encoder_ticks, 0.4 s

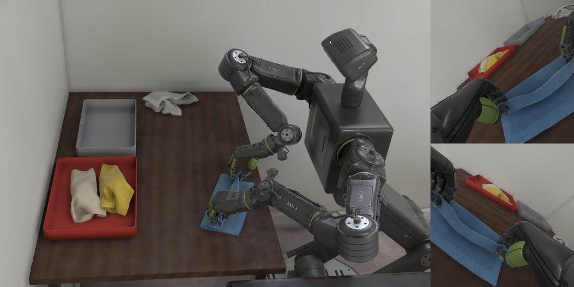R joints 108 4 -112 138 -126 103 -31, 342 -11 839, 25 5 -97, 95 -20 24, 0, tips 16 43 122, 22 60 126, 3 57 125, -13 56 122, -28 57 109. L joints 105 71 -117 135 44 -39 63, 420 174 838, 16 -20 -97, -89 41 -23, 2, tips 16 -41 123, 21 -59 126, 4 -57 125, -12 -55 122, -28 -57 109. Torso joints 286. Base. Camera 633 1393 1935, -12 -82 -56, -99 11 6
3281,2097,773,3619,620,3216,1693,0,16,43,122,22,60,126,3,57,125,-13,56,122,-28,57,109,3248,2857,715,3587,2550,1599,2769,2,16,-41,123,21,-59,126,4,-57,125,-12,-55,122,-28,-57,109,286,0,0,2048

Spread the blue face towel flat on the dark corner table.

3284,2125,790,3615,638,3186,1667,28,15,25,125,21,68,125,4,67,125,-13,68,122,-28,69,109,3274,2837,712,3573,2624,1578,2734,27,15,-26,124,21,-68,125,4,-68,125,-12,-68,121,-28,-69,109,286,0,0,2048
